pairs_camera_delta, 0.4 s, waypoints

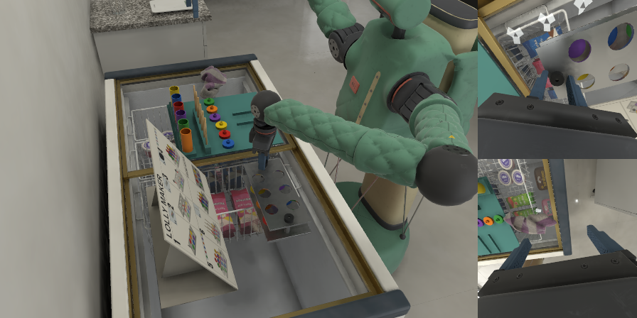R -189 -607 1616, 0 74 67, -32 -63 70, 110. L 77 7 1248, 0 74 67, -30 64 -71, 36. Base. Camera 906, 0 -74 -67

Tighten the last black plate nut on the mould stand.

R: position x=+0 y=+0 z=+0 rotation rx=+0.0 ry=+0.0 rz=+0.1 | L: position x=+0 y=+0 z=+0 rotation rx=+0.0 ry=-37.5 rz=-34.0 | base forward=+0 left=-1 turn_left=+0.0
